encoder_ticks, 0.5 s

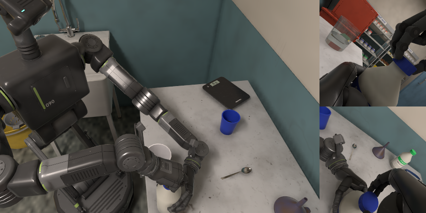R joints 96 17 -89 71 -97 58 -161, 604 12 197, 0 1 -100, 79 62 0, 33, tips 14 22 124, 23 71 126, 6 71 125, -10 42 56, -22 42 51. L joints 59 7 -37 24 126 -72 -20, 600 2 97, -44 -89 -11, -89 45 -8, 74, tips 16 -4 124, 21 -99 126, 5 -87 126, -12 -89 122, -27 -92 108. Torso joints 313. Camera 782 -261 880, -43 54 -72, 79 62 0
3145,2239,1039,2854,939,2713,214,33,14,22,124,23,71,126,6,71,125,-10,42,56,-22,42,51,2720,2129,1631,2327,3486,1234,1819,74,16,-4,124,21,-99,126,5,-87,126,-12,-89,122,-27,-92,108,313

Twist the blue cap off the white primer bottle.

3147,2238,1038,2854,938,2716,218,40,14,19,124,24,75,125,6,73,125,-10,43,56,-22,42,51,2724,2129,1627,2325,3483,1235,1824,59,17,-38,120,21,-91,128,4,-73,123,-12,-84,121,-26,-89,109,313
